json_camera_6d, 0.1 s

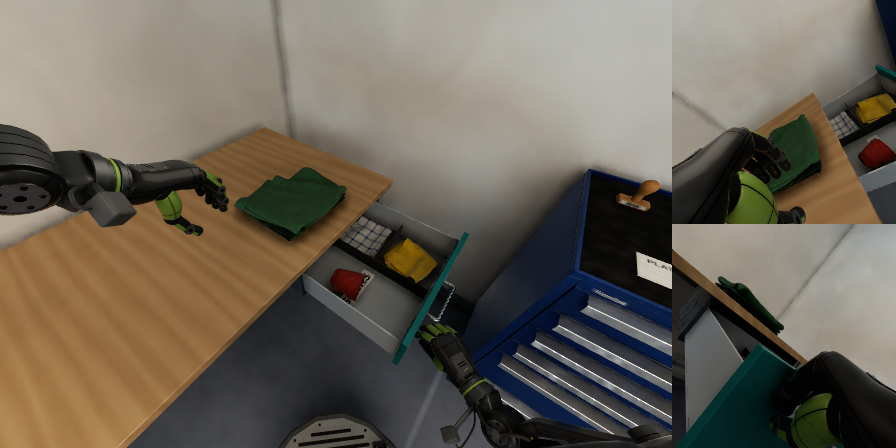R 224 299 661, -26 5 96, -29 -96 -3, 5, tips 15 36 124, 21 56 125, 4 57 126, -13 58 122, -28 60 110. L -219 -13 437, 10 56 82, -48 75 -45, 40, tips 15 -19 124, 21 -74 125, 4 -74 125, -13 -75 122, -27 -77 109. Base. Head -6 46. Camera 1403, 0 -70 -72
{"right": {"position": [0.224, 0.299, 0.661], "rotation": [-0.919, 0.290, -0.266, -0.292, -0.956, -0.033], "gripper": 0.005, "thumb": [0.015, 0.036, 0.124], "index": [0.021, 0.056, 0.125], "middle": [0.004, 0.057, 0.126], "ring": [-0.013, 0.058, 0.122], "little": [-0.028, 0.060, 0.110]}, "left": {"position": [-0.219, -0.013, 0.437], "rotation": [0.872, 0.349, -0.343, -0.479, 0.753, -0.452], "gripper": 0.040, "thumb": [0.015, -0.019, 0.124], "index": [0.021, -0.074, 0.125], "middle": [0.004, -0.074, 0.125], "ring": [-0.013, -0.075, 0.122], "little": [-0.027, -0.077, 0.109]}, "base": [0.000, 0.000, 0.000], "head": [-0.099, 0.800]}

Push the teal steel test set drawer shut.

{"right": {"position": [0.206, 0.288, 0.671], "rotation": [-0.917, 0.293, -0.271, -0.293, -0.955, -0.040], "gripper": 0.009, "thumb": [0.015, 0.036, 0.125], "index": [0.022, 0.063, 0.126], "middle": [0.004, 0.057, 0.126], "ring": [-0.013, 0.058, 0.122], "little": [-0.027, 0.061, 0.110]}, "left": {"position": [-0.220, -0.013, 0.437], "rotation": [0.872, 0.348, -0.345, -0.479, 0.752, -0.452], "gripper": 0.040, "thumb": [0.015, -0.020, 0.124], "index": [0.021, -0.074, 0.125], "middle": [0.004, -0.074, 0.125], "ring": [-0.013, -0.074, 0.122], "little": [-0.027, -0.076, 0.109]}, "base": [0.000, 0.000, 0.000], "head": [-0.097, 0.800]}
